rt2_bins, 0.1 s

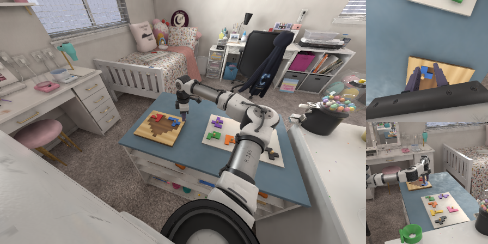R 741 270 86, 1 0 -100, -87 -50 -1, 33. Base. Camera 243 35 591, 64 31 -71, 43 -90 0

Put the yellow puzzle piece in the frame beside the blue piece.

0 129 109 128 127 129 123 180 128 128 128
